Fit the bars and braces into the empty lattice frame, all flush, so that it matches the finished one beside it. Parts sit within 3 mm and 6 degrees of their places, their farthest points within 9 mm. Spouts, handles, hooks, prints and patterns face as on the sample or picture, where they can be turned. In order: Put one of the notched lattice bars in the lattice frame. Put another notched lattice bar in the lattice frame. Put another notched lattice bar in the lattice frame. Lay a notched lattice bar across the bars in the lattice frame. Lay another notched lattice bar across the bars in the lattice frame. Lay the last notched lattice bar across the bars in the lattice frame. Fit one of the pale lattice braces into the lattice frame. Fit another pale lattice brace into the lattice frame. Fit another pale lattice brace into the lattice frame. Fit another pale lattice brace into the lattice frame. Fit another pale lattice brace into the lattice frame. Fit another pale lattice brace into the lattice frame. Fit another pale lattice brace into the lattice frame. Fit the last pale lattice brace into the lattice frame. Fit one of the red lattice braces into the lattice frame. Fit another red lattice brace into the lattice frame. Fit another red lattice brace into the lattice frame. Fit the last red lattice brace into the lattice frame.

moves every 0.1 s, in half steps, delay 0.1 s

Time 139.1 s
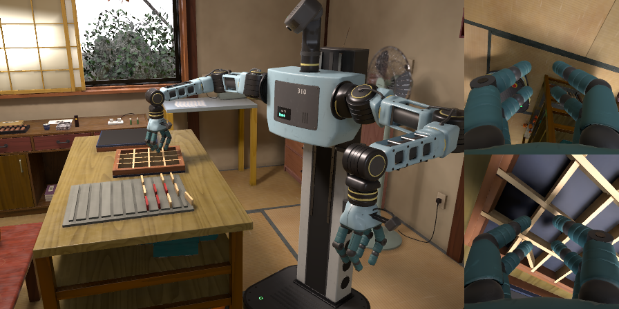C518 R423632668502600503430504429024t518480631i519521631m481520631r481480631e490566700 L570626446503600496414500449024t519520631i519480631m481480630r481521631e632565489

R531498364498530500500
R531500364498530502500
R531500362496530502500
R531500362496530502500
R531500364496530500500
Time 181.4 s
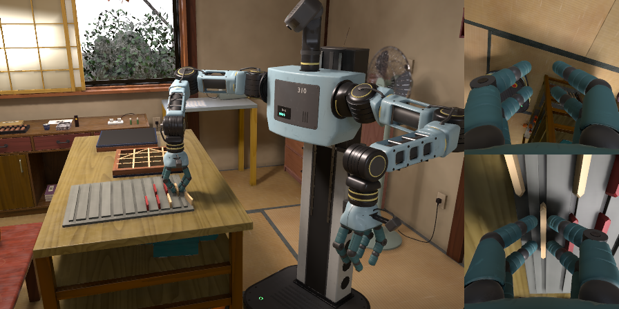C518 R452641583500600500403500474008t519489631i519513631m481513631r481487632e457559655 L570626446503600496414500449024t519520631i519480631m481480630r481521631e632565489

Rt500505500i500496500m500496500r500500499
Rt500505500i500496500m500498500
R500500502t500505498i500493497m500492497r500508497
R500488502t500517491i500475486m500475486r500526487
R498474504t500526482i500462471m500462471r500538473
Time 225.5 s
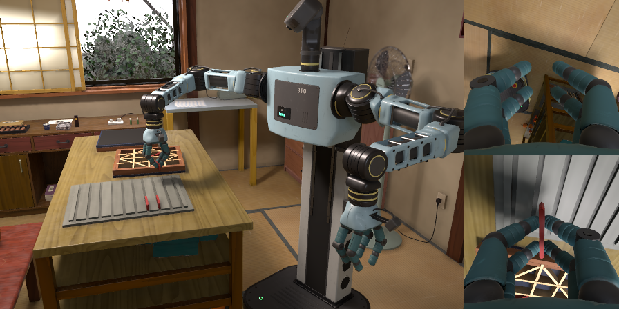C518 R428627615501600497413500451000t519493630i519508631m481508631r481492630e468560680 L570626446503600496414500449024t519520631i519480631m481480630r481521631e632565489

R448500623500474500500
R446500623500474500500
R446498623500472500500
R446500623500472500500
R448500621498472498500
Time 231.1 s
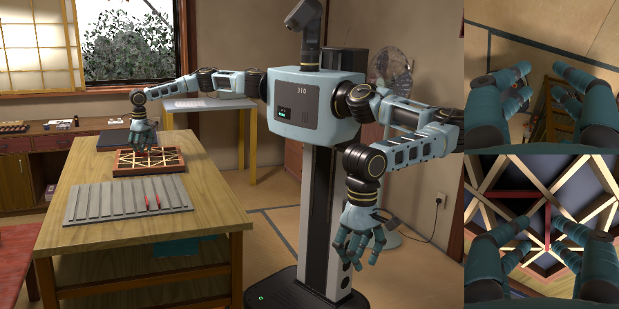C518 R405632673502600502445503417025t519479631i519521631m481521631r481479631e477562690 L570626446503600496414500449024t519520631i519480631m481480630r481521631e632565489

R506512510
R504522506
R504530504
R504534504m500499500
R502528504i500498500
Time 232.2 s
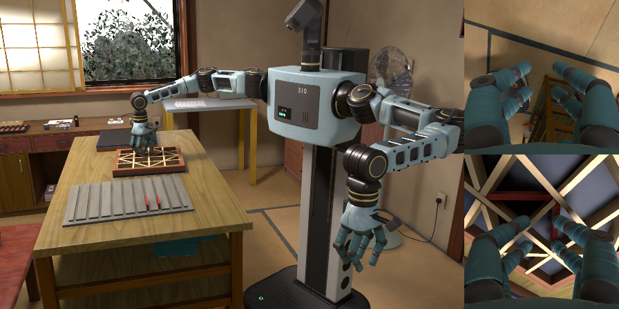C518 R405637674503600503445504417025t519479631i519521631m481520631r481480631e476563689 L570626445503600496414500449024t519520631i519480631m481480630r481521631e632565489

R504502506m500499500
R502498504
R502494504
R504488498i500497499
R507482486500502500500
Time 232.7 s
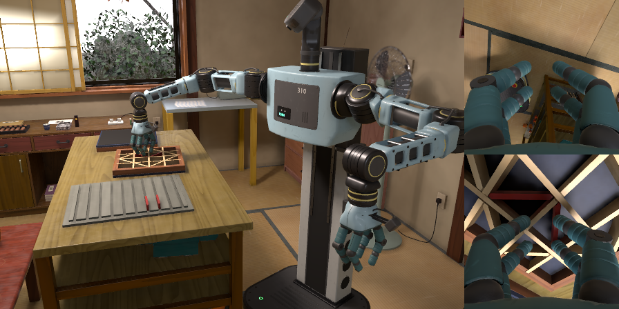C518 R405636675503600504445505417026t519479631i519521632m481521632r481480631e476563690 L569626446503600496414501449024t519520631i519480631m481480630r481521631e632565489

R514480463500506500500
R523482435500512500500i500500499
R529486406500516502500i500501500m500501500
R534490384498520502500
R540494374498520500500
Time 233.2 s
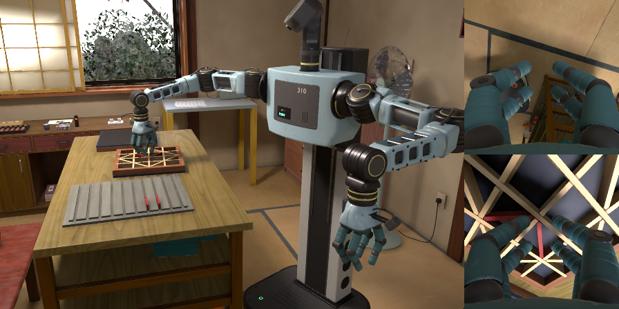C518 R410633660503600504438505421024t519479631i519519631m481520631r481480631e476562690 L569626446503600496414500449024t519520631i519480631m481480630r481521631e632565489

R542496370498522500500
R542498368496522500500
R542500368496522500500
R542500368496522500500
R544500368498520500500e459494450
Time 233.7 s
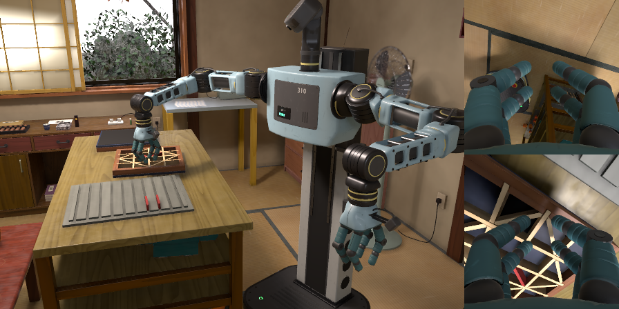C518 R418633633503600502427504432024t519479631i519520631m481521631r481480631e471562684 L570626446503600496414500449024t519520631i519480631m481480630r481521631e632565489

R544498370498522502500e457490442
R542498370498522502500
R542498370498522502500
R542498370496522500500
R542500370496520500500
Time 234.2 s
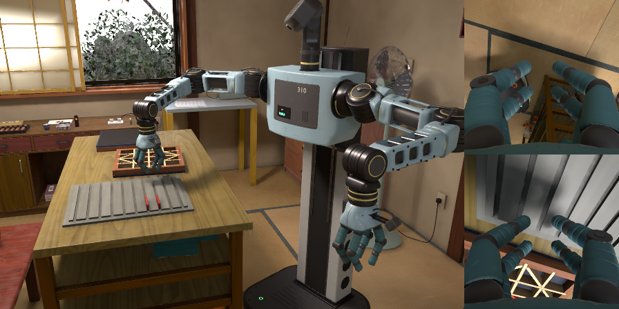C518 R426633605502600502417503444024t519479631i519520631m481521631r481480631e462561670 L570626446503600496414500449024t519520631i519480631m481480630r481521631e632565489

R542500370496520500500e465498406
R542500370498522502500e469496397
R542500368498522502500e477496393
R540502372498522502500
R540504378498520502500
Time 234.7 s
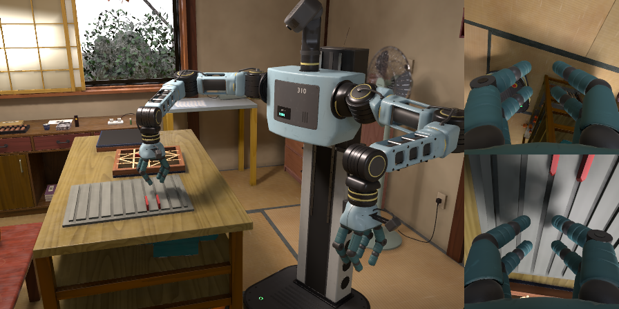C518 R434633578501600501409501458024t519479631i519520631m481521631r481480631e456561649 L570626446503600496414500449024t519520631i519480631m481480630r481521631e632565489

R537508392498520502500
R532512408496520502500
R523514433496518502500
R514516457498514500500
R507512478498510500500
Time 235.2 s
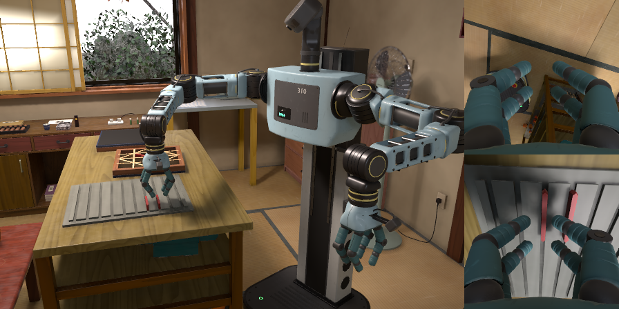C518 R440635559500600500404500471024t519479631i519520631m481521631r481480631e456563632 L570626445503600496414500449024t519520631i519480631m481480630r481521631e632565489

hold
hold
hold
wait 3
R498500506
hold
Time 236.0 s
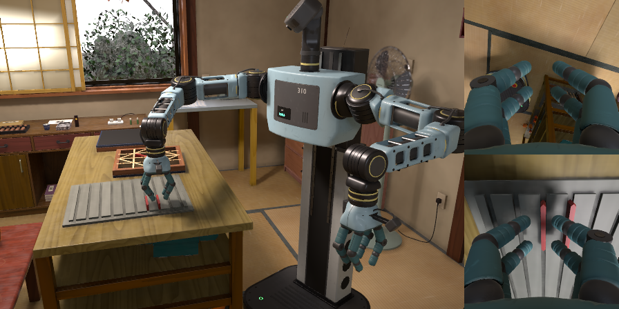C518 R441636558500600500404500473024t519479631i519520631m481521631r481480631e456564631 L570626446503600496414500449024t519520631i519480631m481480630r481521631e632565489

hold
hold
hold
R502516500t500506500i500495500m500494500r500506500
R500530500502498502500
R500530500t500506500i500495500m500494500r500506500
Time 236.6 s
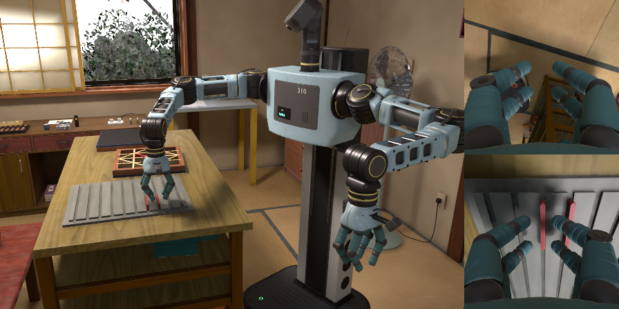C518 R440638558500600500404500473019t519482631i519518631m481518631r481482631e457565631 L570626446503600496414500449024t519520631i519480631m481480630r481521631e632565489

Rt500506500i500495500m500494500r500506500
R502506502500500500500t500506500i500495500m500494500r500506500
Rt500506500i500495500m500494500r500506500
Rt500506500i500495500m500494500r500506500
Rt500502500i500497500m500499500r500506500
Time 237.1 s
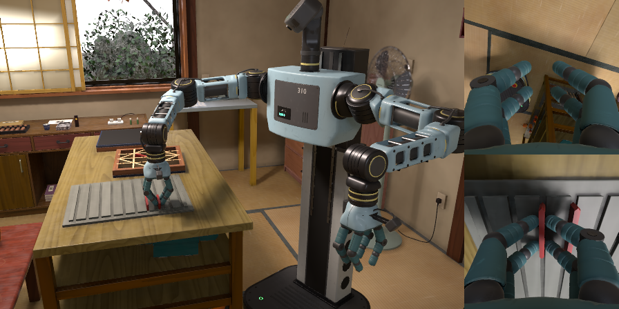C518 R440641558500600501404500472004t519491632i519511631m481511632r481490632e457566630 L570626446503600496414500449024t519520631i519480631m481480630r481521631e632565489

Rt500512494i500482491m500481490r500518491
R500500502t500523486i500466477m500465476r500533477
R500488502t500530478i500457463m500456462r500542463e500488498
R500472504
R499454514t500528480r500540464
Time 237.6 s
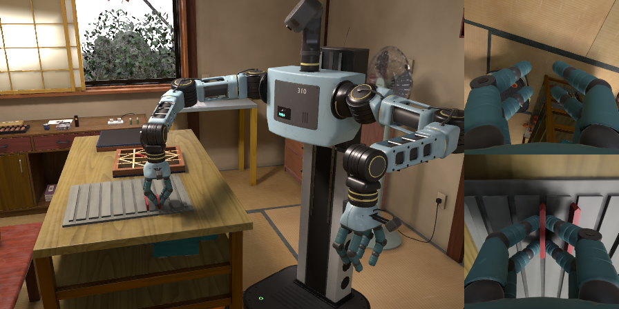C518 R440640558500600501404500472000t519494630i519509631m481509631r481493631e457564630 L570626445503600496414500449024t519520631i519480631m481480630r481521631e632565489

R495442530500496500500
R489442559498490500500
R484452589498484500500
R478466615498478498500
R476478631498474498500
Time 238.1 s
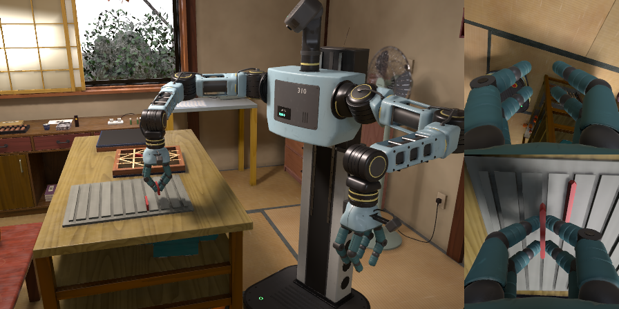C518 R438630568499600499406499467000t519494630i519509631m481509631r481494631e456560644 L570626445503600496414500449024t519520631i519480631m481480630r481521631e632565489

R475488639498474498500e522492623
R473494644498474498500
R473498644498474498500
R475500645498472498500
R475500645500472498500
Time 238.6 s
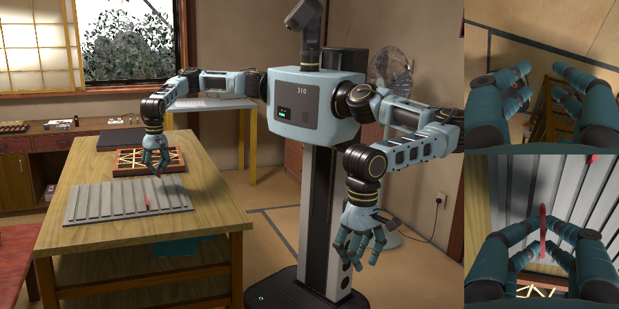C518 R433627596501600497414499450000t519494630i519509631m481509631r481494631e462560670 L570626446503600496414500449024t519520631i519480631m481480630r481521631e632565489

R475502645500472498500
R473500644500474498500
R473502644500474498500
R475502645500474498500
R475504643500474498500
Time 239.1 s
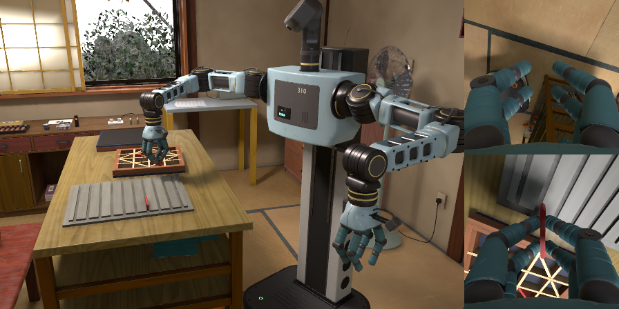C518 R427628626503600496425499434000t519494630i519509631m481509631r481494631e475562689 L570626446503600496414500449024t519520631i519480631m481480630r481521631e632565489

R477506639498474498500
R476510629498474498500
R479516611500474498500
R484520589500476498500t500527481m500457462
R489522563500480500500
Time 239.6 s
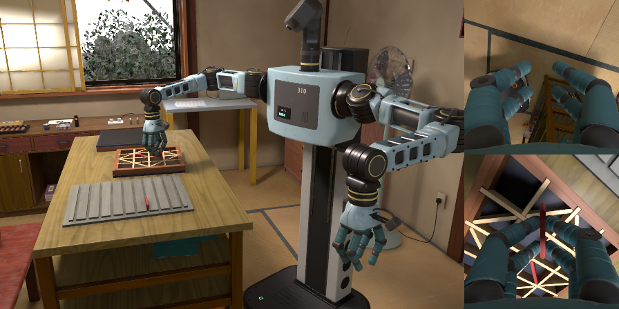C518 R423630652505600494439499421000t519494630i519509631m481509631r481494631e484562696 L570626446503600496414500449024t519520631i519480631m481480630r481521631e632565489

R494518538500486500500
R499512520
hold
hold
hold
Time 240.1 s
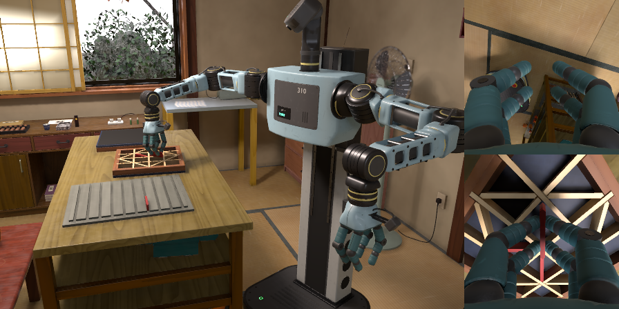C518 R421633659506600495445499416000t519494630i519509631m481509631r481494631e484562697 L569626446503600496414500449024t519520631i519480631m481480630r481521631e632565489

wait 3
R502498498
hold
R502498498
hold
hold
R502500500
hold
